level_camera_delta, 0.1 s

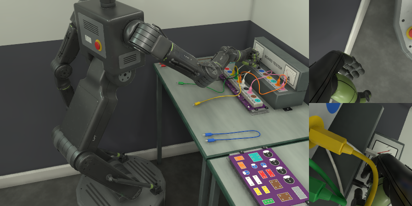R 546 764 1503, 90 33 -29, 30 1 95, 12, tips 17 28 107, 17 66 108, 6 43 74, -10 41 65, -22 39 59. L -523 1230 1412, -33 65 -68, 6 -71 -71, 36, tips 15 -21 124, 21 -72 126, 4 -73 125, -12 -73 122, -27 -75 109. Base. Camera 1668, 0 55 83, 100 1 0

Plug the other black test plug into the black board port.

R493486503500500500501t499500500i500500500m500500500r500500500l500500499 L500500500500500500501t500500500i500500500m500499500r500500500l500499500 B500500500
